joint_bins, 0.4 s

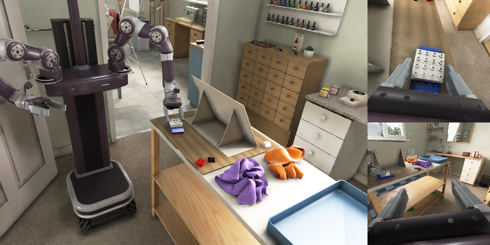R joints 63 64 4 146 -99 -79 134, 312 -205 991, 76 65 -7, 65 -73 21, 94. L joints 50 25 65 84 109 48 7, 408 364 856, 74 -21 -64, -27 -96 0, 72. Torso joints 732. Base. Camera 1502 -281 1549, -73 47 -49, 52 86 5

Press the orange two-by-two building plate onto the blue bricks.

128 128 128 128 128 128 128 255 132 110 122 145 118 127 138 195 128 128 128 128
